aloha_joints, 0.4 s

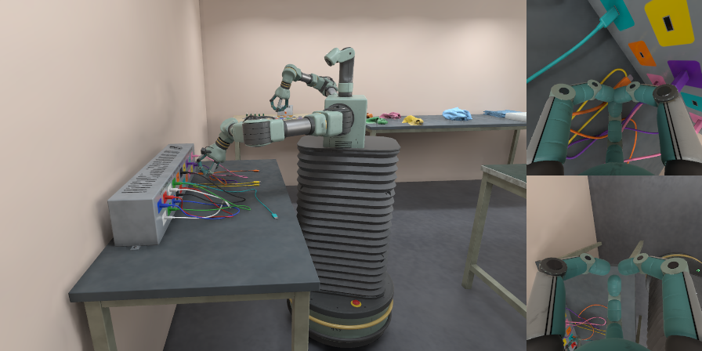R joints 142 72 -114 119 -124 118 23, 423 -412 268, 36 -13 -93, -87 31 -38, 13, tips 0 -14 132, 12 7 132, -13 8 133. L joints 89 49 -95 107 -150 86 49, 606 271 68, 55 8 -83, 82 13 55, 0, tips 0 5 131, 6 -3 132, -7 -3 132. Torso joints 276. Base. Camera 11 1543 487, 24 -92 -30, -97 -24 -2
[1.555, 0.854, -1.662, 1.871, -2.615, 1.505, 0.853, 0.00, 0.000, 0.005, 0.131, 0.006, -0.003, 0.132, -0.007, -0.003, 0.132, 2.483, 1.260, -1.995, 2.078, -2.170, 2.054, 0.409, 0.09, 0.000, -0.014, 0.132, 0.012, 0.007, 0.132, -0.013, 0.008, 0.133, 0.276, 0.000, 0.000, 0.000]

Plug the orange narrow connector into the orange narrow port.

[1.513, 0.793, -1.662, 1.726, -2.630, 1.461, 0.879, 0.12, 0.000, -0.011, 0.117, -0.017, 0.010, 0.107, 0.018, 0.010, 0.107, 2.480, 1.263, -1.995, 2.083, -2.171, 2.051, 0.413, 0.09, 0.000, -0.015, 0.132, 0.012, 0.007, 0.132, -0.012, 0.008, 0.133, 0.278, 0.000, 0.000, 0.000]
